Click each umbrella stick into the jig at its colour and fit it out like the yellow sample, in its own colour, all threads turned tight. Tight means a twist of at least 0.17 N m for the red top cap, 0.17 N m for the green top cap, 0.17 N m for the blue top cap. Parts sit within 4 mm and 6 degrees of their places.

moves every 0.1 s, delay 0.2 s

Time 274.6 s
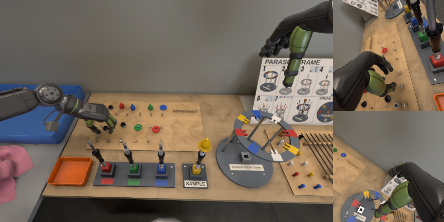C549 R563554333501600500499500600096t515488623i521606624m504606625r487607622l472604602e623541275 L436634341500600500403500475028t515475624i524432626m507432625r490460566l478461560e377560277 E500549

L474522512
L484516507501498500500
L493508503
hold
hold
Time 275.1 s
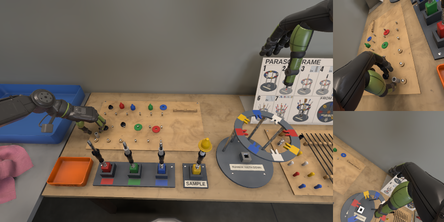C549 R563554333501600500499500600096t515488623i521606624m504606625r487607622l472604602e623540275 L422645348500600500406500467028t515475624i524432626m507432625r490460566l478461560e378566278 E500549

L500498499
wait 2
L500505499t500497499i500502499m500502499
L500511499t501492499i499504499m500504499r500500498l501499498
L501514500t500498500i500501500m500501500r501500500l501500500
L501512500t500496499i500502500m500502500r500500499l500500499
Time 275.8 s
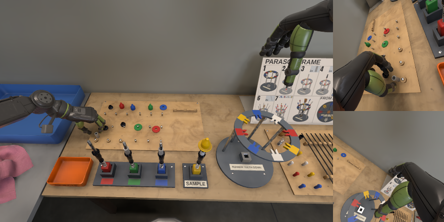C549 R563554333501600500499500600096t515488623i521606624m504606625r487607622l472604602e623540275 L422646348500600500406500467027t515474624i524433625m507432625r490460566l478461560e378567278 E500549

L501507499t500498501i500503501m500504501r500500501l500500501
L500503499i500504500
Lt500498501i500505500m500505500
L500499499499499500500t500495500i500506500m500506500
L500499499499500500500t500495500i500505500m500506500
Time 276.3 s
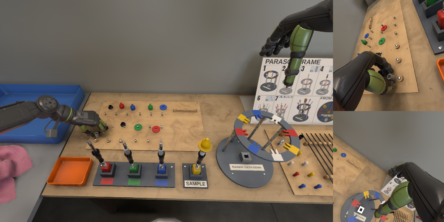C549 R563554333501600500499500600096t515488623i521606624m504606625r487607622l472604602e623540275 L422652348500600500406500467016t515468624i524437626m507437626r490460566l479461559e380570279 E500549

Lt500495500i500506500m500505500
Lt500500499i500501500m500506500
Lt500496499i499503499m500502499
Lt501491497i499504498m499502498r500500499l500500499
Lt501488497i499505498m499502498r500500497l501500497
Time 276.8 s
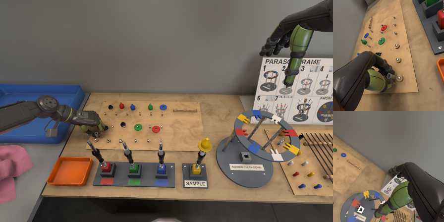C549 R563554333501600500499500600096t515488623i521606624m504606625r487607622l472604602e623540275 L422652348500600499406500467007t515466625i524442626m507445626r490460566l479461560e380570280 E500549

L501496499
L501484498t501491497m500504498r500500497l501499497e497489498
L502470496r500500497l500500498
L505460490501501501500r500500497l500500498
L510456484r500500497l500500498
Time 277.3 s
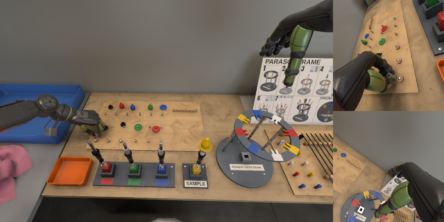C549 R563554333501600500499500600096t515488623i521606624m504606625r487607622l472604602e623541275 L422650348500600499406500467005t515464624i524442626m506445625r490460563l479460556e380569279 E500549

L513455480500500500500
L514457477t501490497i499506498r500499497l500499498
L514458476l500499498
L515458477e492485484
L514457477t501488497i498507498m500505498r500499498l500499499
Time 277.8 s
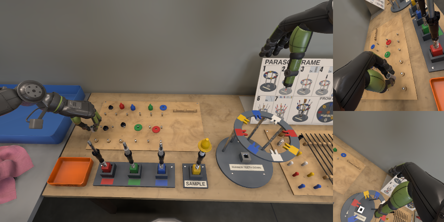C549 R563554333501600500499500600096t515488623i521606624m504606625r487607622l472604602e623541275 L427628340500600500406500467005t515464624i524443626m506445625r490460559l479460553e373559270 E500549

L514457478t501490497m500504498l500499499
L515458477t501491497i498506498r499499499
L516460475t501490497r499498499
L518466471t502488496i499507497
L520472468m500505498
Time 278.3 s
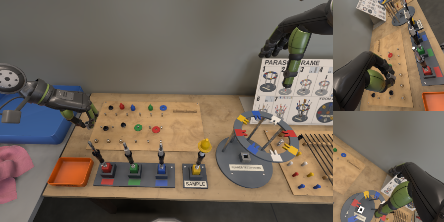C549 R563555333501600500499500600096t515488623i521606624m504606625r487607622l472604602e623541275 L435606328500600500406500467005t515464624i524443626m506445625r490458556l478458551e370553262 E500549

L520482469
L517491474
L510497484t501490497i498506498m499504498
Lt501491498m499503499
hold
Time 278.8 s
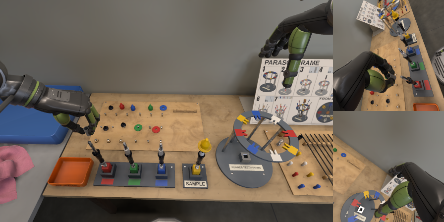C549 R563555333501600500499500600096t515488623i521606624m504606625r487607622l472604602e623541275 L445593313500600500405500467004t515464624i524443625m507445625r490457556l478458551e368552256 E500549

L500499500i499506498
L500499499
L499499497
L498500494
L498500493
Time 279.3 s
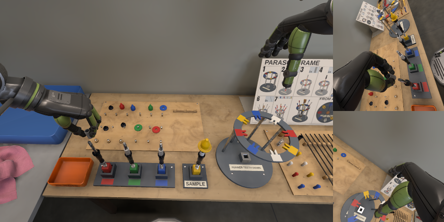C549 R563555333501600500499500600096t515488623i521606624m504606625r487607622l472604602e623541275 L446593312500600499405500467005t515464625i524443625m506445625r490457556l478458551e368552256 E500549

L498500494
L499501495
L500503497
L500504499
L500505499
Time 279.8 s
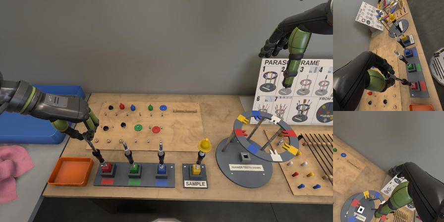C549 R563555333501600500499500600096t515488623i521606624m504606625r487607622l472604602e623541275 L445594310500600500405500467005t515464625i524443625m506445626r490457556l478458551e367552253 E500549

L500505499
L500504499
hold
L500500499
hold
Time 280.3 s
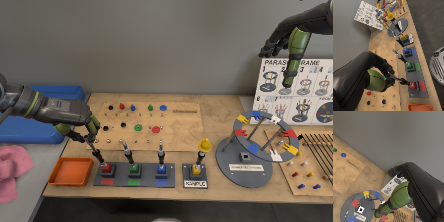C549 R563555333501600500499500600096t515488623i521606624m504606625r487607622l472604602e623541275 L445597310500600499405500467005t515464625i524443625m506445626r490457556l478458551e367553253 E500549

hold
L500509498
L499519498
L499524499
L500523499
L500519499
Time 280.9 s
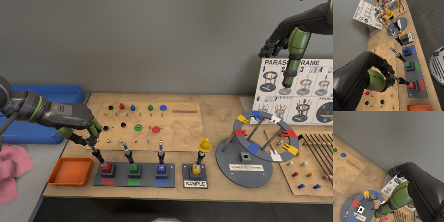C549 R563555333501600500499500600096t515488623i521606624m504606625r487607622l472604602e623541275 L444601309500600499405500467005t515464625i524443625m506445626r490457556l478458551e367554253 E500549

L500513499t501493498i499504499
L500506499500499500500t500498499i499501499m500501499
L500501499t500501500i500499500m500499500
Lt500503500i500497500m500497500
L500499499500501500500t500505500i500495500m500495500
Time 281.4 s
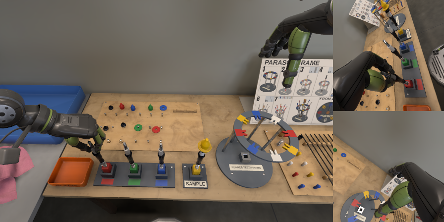C549 R563555333501600500499500600096t515488623i521606624m504606625r487607622l472604602e623541275 L444610309500600499406500467005t515464625i524442626m506445625r490457556l478458551e367555253 E500549

Lt500506500i500493500m500491500r500502504l501502502
Lt500504500i500497500m500494500r500501503l500501503
Lt500501500m500497500r500502507l501502506
Lr500501504
L500499501t500504500i499496500m500496500l500500502
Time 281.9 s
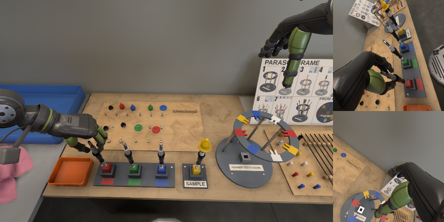C549 R563555333501600500499500600096t515488623i521606624m504606625r487607622l472604602e623541275 L444611309500600499405500467020t515471625i524435626m506436625r490458558l478460553e367555253 E500549

L496497512t500509500i499491500m500491500r500500502l500500502
Re500500499 L492497526e504496515
L493505538501499500500i500495500r500500502e507495525
Re499504503 L496514545501498500500r500500502l501500501
L502525544501496500500
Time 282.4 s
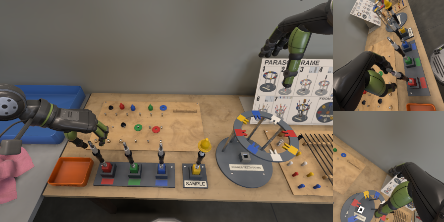C549 R563555333501600500499500600096t515488623i521606624m504606625r487607622l472604602e623540275 L443610315500600499405500467034t515478625i523429626m506428625r490459564l478461558e368554257 E500549

L507532542501494501500r500501501
L508534540501492500500
L507534540500491500500
L506535540500492500500
L506535541501495500500
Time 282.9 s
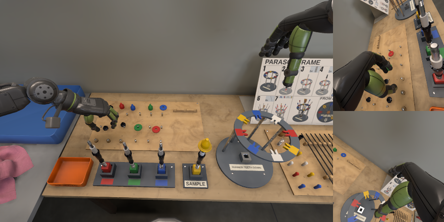C549 R563555333501600500499500600096t515488623i521606624m504606625r487607622l472604602e623541275 L443623338500600500409500459037t515479625i524427626m506427625r490460566l479461559e375556275 E500549

L506535540501497500500e527520531
L506535537e530522530
L504529527
L503521517501499500500
L501511507
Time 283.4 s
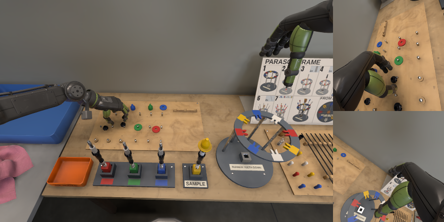C549 R563554333501600500499500600096t515488623i521606624m504606625r487607622l472604602e623541275 L446642360500600499412499452037t515479625i524427626m506427625r490460566l479461559e389566292 E500549

hold
L500499499
hold
L500500500t500496500i500504500m500504500
L500505499t501494499i500503500m500502500
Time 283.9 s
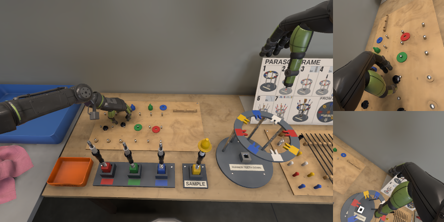C549 R563554333501600500499500600096t515488623i521606624m504606625r487607622l472604602e623541275 L447649365500600500413499451037t515479625i524427626m506427625r490460566l479461559e393571295 E500549

L500510499t500497500i500503500m500503500
L500513499t500495499i500502499m500502499
L499512499t500496500i500506500m500505500
L499507498t500496500i500505500m500505500
L499503499t500497500i500504500m500504500
